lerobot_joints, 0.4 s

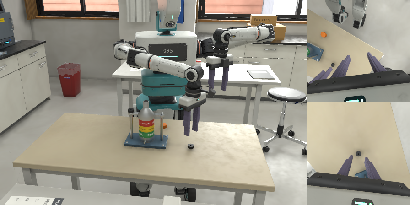R joints 96 -10 -103 44 -75 86 11, 548 55 89, -1 0 -100, 66 -75 0, 48. L joints 125 55 -104 124 114 -92 91, 349 220 203, 0 0 -100, -42 91 0, 69. Torso joints 314. Base. Camera 1684 -201 693, -92 8 -38, 8 100 0
{"right_j1.pos": 96.4, "right_j2.pos": -9.9, "right_j3.pos": -102.7, "right_j4.pos": 43.5, "right_j5.pos": -75.4, "right_j6.pos": 85.6, "right_j7.pos": 10.7, "right_grip.pos": 38, "left_j1.pos": 124.9, "left_j2.pos": 55.4, "left_j3.pos": -104.5, "left_j4.pos": 123.6, "left_j5.pos": 114.1, "left_j6.pos": -91.9, "left_j7.pos": 90.7, "left_grip.pos": 54, "t1.pos": 314.4, "forward.pos": 0.0, "left.pos": 0.0, "turn_left.pos": 0.0}

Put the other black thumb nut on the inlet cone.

{"right_j1.pos": 91.9, "right_j2.pos": -10.7, "right_j3.pos": -104.6, "right_j4.pos": 42.7, "right_j5.pos": -77.9, "right_j6.pos": 81.2, "right_j7.pos": 7.0, "right_grip.pos": 38, "left_j1.pos": 124.9, "left_j2.pos": 55.4, "left_j3.pos": -104.5, "left_j4.pos": 123.6, "left_j5.pos": 114.1, "left_j6.pos": -91.8, "left_j7.pos": 90.7, "left_grip.pos": 54, "t1.pos": 314.4, "forward.pos": 0.1, "left.pos": 0.0, "turn_left.pos": 0.0}
